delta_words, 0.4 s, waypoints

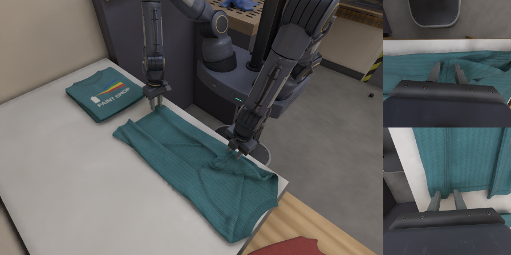R -164 719 769, -8 99 -8, -68 -11 -72, 32. L 167 717 501, -8 99 8, 64 12 -76, 34. Base. Camera 756, 0 75 66, 100 0 0

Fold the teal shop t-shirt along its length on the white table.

R right 2 down 8 away 1 tipaway 0 close 3 L left 2 down 8 tipaway 0 B500500500
